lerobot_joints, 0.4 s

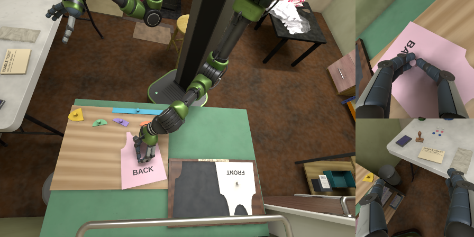R joints 23 2 131 50 -89 77, 569 -310 212, 78 -14 -62, -17 -98 0, 126, tips 0 -75 146, 12 74 147, -12 74 147. L joints 10 7 99 27 -74 60, 653 306 32, 67 33 -66, 8 -92 -38, 4, tips 0 12 145, 12 -7 146, -12 -13 146. Torso joints 558. Base. Camera 695 418 766, -37 -17 -91, -71 69 15
{"right_j1.pos": 22.9, "right_j2.pos": 1.8, "right_j3.pos": 130.8, "right_j4.pos": 49.6, "right_j5.pos": -89.5, "right_j6.pos": 77.2, "right_grip.pos": 100, "right_thumb_x.pos": 0.0, "right_thumb_y.pos": -74.9, "right_thumb_z.pos": 145.6, "right_index_x.pos": 11.5, "right_index_y.pos": 73.6, "right_index_z.pos": 146.7, "right_middle_x.pos": -11.5, "right_middle_y.pos": 73.6, "right_middle_z.pos": 146.7, "left_j1.pos": 10.4, "left_j2.pos": 6.9, "left_j3.pos": 98.6, "left_j4.pos": 26.9, "left_j5.pos": -74.0, "left_j6.pos": 60.3, "left_grip.pos": 4, "left_thumb_x.pos": 0.0, "left_thumb_y.pos": 11.5, "left_thumb_z.pos": 144.8, "left_index_x.pos": 11.5, "left_index_y.pos": -7.2, "left_index_z.pos": 146.4, "left_middle_x.pos": -11.5, "left_middle_y.pos": -12.9, "left_middle_z.pos": 146.2, "t1.pos": 558.0, "forward.pos": 0.0, "left.pos": 0.0, "turn_left.pos": 0.0}

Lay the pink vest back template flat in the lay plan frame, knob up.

{"right_j1.pos": 23.0, "right_j2.pos": 1.7, "right_j3.pos": 130.8, "right_j4.pos": 49.6, "right_j5.pos": -89.5, "right_j6.pos": 77.2, "right_grip.pos": 100, "right_thumb_x.pos": 0.0, "right_thumb_y.pos": -74.8, "right_thumb_z.pos": 145.6, "right_index_x.pos": 11.5, "right_index_y.pos": 73.6, "right_index_z.pos": 146.8, "right_middle_x.pos": -11.5, "right_middle_y.pos": 73.6, "right_middle_z.pos": 146.8, "left_j1.pos": 10.4, "left_j2.pos": 7.1, "left_j3.pos": 99.8, "left_j4.pos": 26.7, "left_j5.pos": -75.2, "left_j6.pos": 60.9, "left_grip.pos": 0, "left_thumb_x.pos": 0.0, "left_thumb_y.pos": 0.2, "left_thumb_z.pos": 140.3, "left_index_x.pos": 11.5, "left_index_y.pos": 0.6, "left_index_z.pos": 142.7, "left_middle_x.pos": -11.5, "left_middle_y.pos": -3.7, "left_middle_z.pos": 143.1, "t1.pos": 558.1, "forward.pos": 0.1, "left.pos": -0.1, "turn_left.pos": 0.0}
